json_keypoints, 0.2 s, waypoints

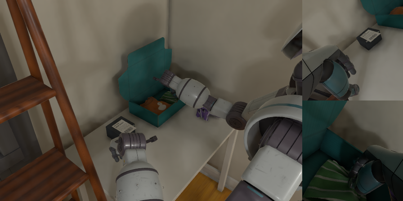R 818 -363 37, 1 -12 -99, 6 -99 12, 0, tips 23 52 151, 30 70 154, 6 68 153. L 604 311 144, 5 -2 -100, -98 19 -5, 29, tips 21 -33 153, 30 -83 154, 6 -83 154. Base. Camera 7 776 999, 55 -60 -58, -74 -67 -1
{"right": {"points": [816.9, -348.3, 156.4, 817.7, -352.9, 36.1, 818.8, -372.7, 38.5], "thumb": [22.5, 51.8, 150.7], "index": [29.9, 70.2, 153.6], "middle": [6.0, 67.9, 152.7]}, "left": {"points": [599.0, 312.8, 263.4, 580.3, 315.2, 142.3, 628.6, 306.0, 144.7], "thumb": [21.1, -33.4, 152.9], "index": [30.2, -83.2, 154.3], "middle": [5.8, -82.8, 154.4]}, "base": [0.0, 0.0, 0.000]}

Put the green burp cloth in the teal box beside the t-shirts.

{"right": {"points": [811.3, -349.4, 156.5, 811.8, -353.9, 36.1, 813.1, -373.7, 38.5], "thumb": [22.5, 57.5, 148.6], "index": [29.7, 64.1, 151.4], "middle": [6.1, 67.4, 152.0]}, "left": {"points": [599.1, 313.0, 263.5, 580.8, 315.3, 142.5, 628.5, 306.2, 144.9], "thumb": [21.3, -33.9, 153.0], "index": [30.1, -81.5, 154.2], "middle": [5.8, -82.0, 154.4]}, "base": [0.8, -0.5, 0.000]}
